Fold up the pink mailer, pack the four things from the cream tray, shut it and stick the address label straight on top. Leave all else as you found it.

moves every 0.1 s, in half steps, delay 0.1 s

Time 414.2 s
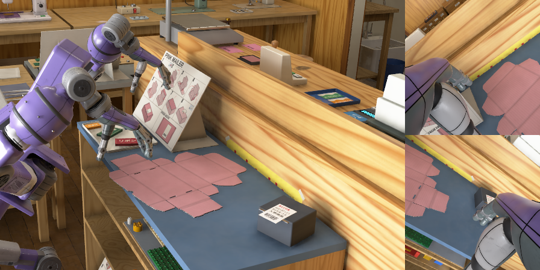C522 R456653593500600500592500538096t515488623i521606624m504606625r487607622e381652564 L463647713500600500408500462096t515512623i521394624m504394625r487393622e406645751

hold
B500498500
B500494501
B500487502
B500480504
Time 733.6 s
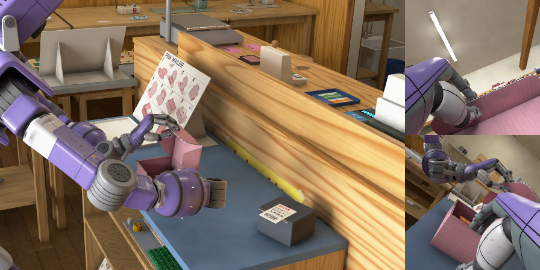C522 R490705639478582553467442575060t515509624i520584625m504585625r487585621e454659560 L485672680599507514493600497000t516458624i521446625m502446625r488447622e379678718

hold
L505510503
L505510503
L505512503t501480491i499513494m502506497r500505498
L503516502497498505500t500498500i500501500m500501500r500501500
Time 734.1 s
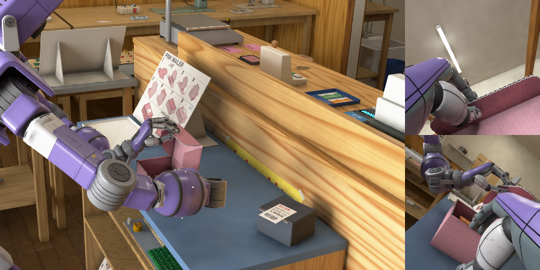C522 R490705639478582553467442575060t515509624i521584625m504585625r487585621e454659560 L485673680599502514498600499000t515458624i521447625m502446625r488447622e380679718

L502518501496498507500t500501500i500499500m500499500r500499500
L500518500495498509500t500501500i500499500m499499500r501499500
L500518500497500510500t500502499i500499499m500499499r501499499
L502518501497500510500t500503500i500499499m500499499r501499499
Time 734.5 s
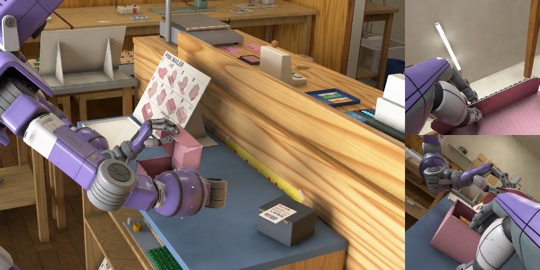C522 R490705639478582553467442575060t515509624i521584625m504585625r487585621e454659560 L484675680599506515494600497002t515460624i522443626m502443626r488443623e378679717

L502518501498500508500t500508500i499493499m500494499r500491500
L502518501496498507500t500513501i500487499m501488499r500484500
Rm500494500 L500518500496498507500t500517500i499481498m501484498r500482497
L500516500495500509500t500516500i499481498m503483498r500485497
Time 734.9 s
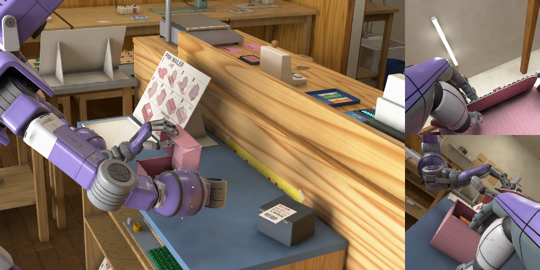C522 R490705639477582553467442575060t515509624i521584625m504585625r487585621e454659560 L484677679598511515490599496024t515470624i521432625m502431625r488430623e377680717

L499516502497500510500t500511500i498486498m503487498r500493499
L501516503498498508500i499492499m503492499
L499514502495498513500i500498500m502498500r500503501
L496512500489498524500i501506502m500501501r499505500
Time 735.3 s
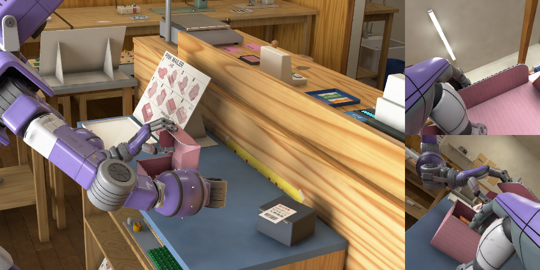C522 R490705639478582553467442575060t515509624i521584625m504585625r487585621e454659560 L483680679598516515485599494054t515483624i520414623m506414623r488416621e375680718

L492514498485500530500i501508502m500504501r499507500
Ri499495500 L489516496485500535500i501508502m500505501r499509500e482498511
L492514498488500530500i500507501m499506501r500510500
L496512500492500518500i500506500m499506501r500510500
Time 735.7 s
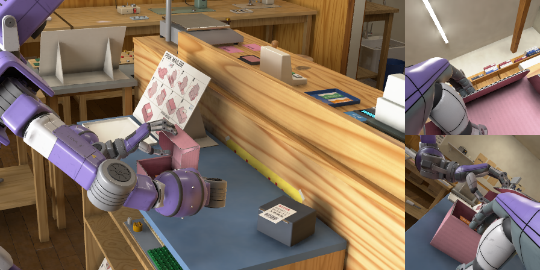C522 R490705639478582553467442575060t515509624i521584625m504584625r487585621e454659560 L480681678593536512466593485050t515484624i521420626m506417625r487417622e372680720

Ri500495501 Li500505500m499506501r500510499
Lm499507500r500510499
L505512503i501500500r501511499
Li500498500m499507499r501510499
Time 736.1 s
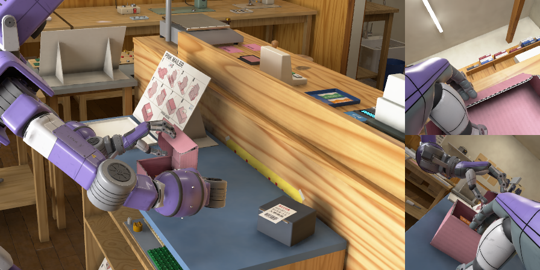C522 R490705638478582553467442575060t515509624i521585626m504585625r487585621e454659560 L480681678591539511463591484047t515484624i521425626m505419626r487420622e371680720

Lm499507499r501510498
Lm499507499
Ri501494500m501493500 Lr500509498
hold
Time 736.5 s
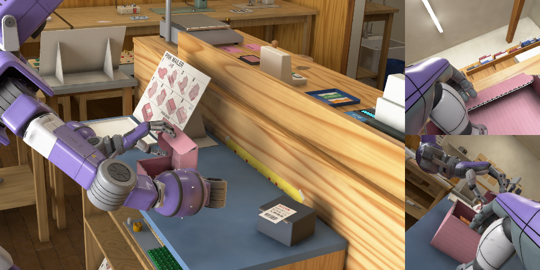C522 R490705638477582553467442575061t515509624i521585626m504585625r487585621e454659560 L480681678591539511463591484046t515484624i521423626m504422626r488424621e371680720

L505506503496498507500t500503500i500497500m499502499r500503500
Ri500495499 L501488503491498520500t500509500i500491500m499495499r500497501
L499468502487498531500t500514500i500486500m499488499r500492502
L497458501484500537500t500512500i500488500m500485500r500491501e520474521
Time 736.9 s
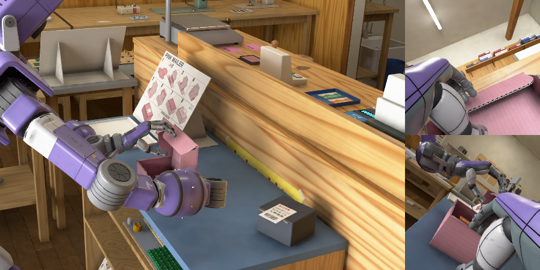C522 R490705639477581553467442575060t515509624i521584625m505584626r487585621e454659560 L479680678588547510456588481055t515489625i521417626m503421625r488422622e372679721

Rm500494500 L497462498483500538500m501489500r500489500e532470521
L497468498484500537500r500489499e537470516
L498466496484500537500m501499500e541468512
L499466497484500537500r500497499
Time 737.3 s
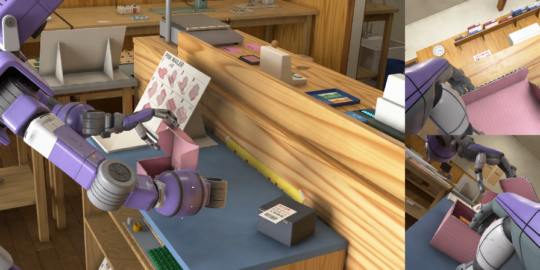C522 R490705639477582553467442575060t515509624i521584625m505584625r487585621e454659560 L478673677573568504435570471076t515499624i521408626m504407625r488408622e379673725

Rm499494499 L501468498485500538500
L504468498485500538500
Ri499495501m499494500 L509468496487498539500
L516466496487498539500
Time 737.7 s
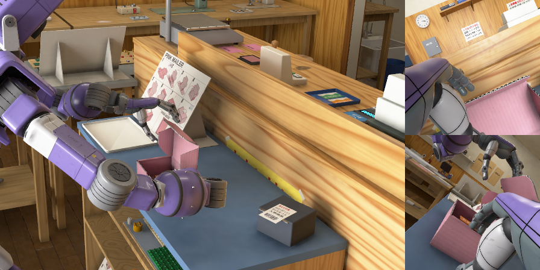C522 R490705639477582553467442575060t515509624i521584625m504584625r487585621e454659560 L477666676553585495420548465076t515499624i521408626m504408625r488407621e390666724

L521468496488498537500e565452487
Ri500495500 L524472498490498538500
L528478500489498540500
L531494502487500539500
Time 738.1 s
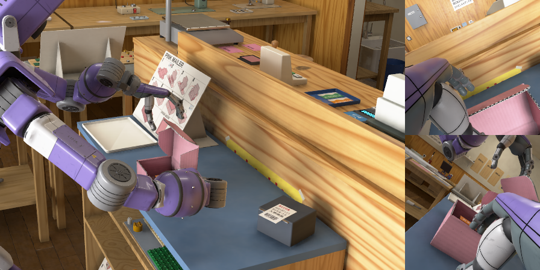C522 R490705639477582553467442575060t515509624i521585626m504585625r487585621e454659560 L480660675528595489411522461076t515499624i521408626m504408625r488407621e403656720

L535512504488500537500
L539528504488500537500e536466477
Ri500494500 L537538503490500533500e530460487
Rm500493499 L526560503492500526500e513470501
